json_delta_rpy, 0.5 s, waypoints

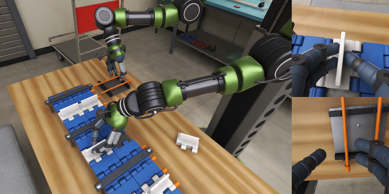R 564 -229 100, 0 0 -100, 28 -96 0, 39, tips 0 -29 145, 12 28 147, -12 28 147. L 728 87 80, 66 27 -70, 32 -94 -6, 1, tips 0 10 145, 12 -8 146, -12 -8 147. Base. Camera 742 414 581, -34 -65 -68, -91 40 7

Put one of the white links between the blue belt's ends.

{"right": {"position": {"x": 0.2, "y": -0.2, "z": -0.2}, "rotation": {"roll": 0.1, "pitch": -0.2, "yaw": -0.2}, "thumb": {"thumb_x": 0.0, "thumb_y": 0.0, "thumb_z": -0.3}, "index": {"index_x": 0.0, "index_y": 0.5, "index_z": -0.2}, "middle": {"middle_x": 0.0, "middle_y": 0.5, "middle_z": -0.2}}, "left": {"position": {"x": -7.9, "y": -0.9, "z": 12.9}, "grip": 0.19, "thumb": {"thumb_x": 0.0, "thumb_y": 14.9, "thumb_z": 0.1}, "index": {"index_x": 0.0, "index_y": -15.3, "index_z": 0.1}, "middle": {"middle_x": 0.0, "middle_y": -17.1, "middle_z": -0.6}}, "base": {"forward": -0.1, "left": -0.4, "turn_left": 0.0}}
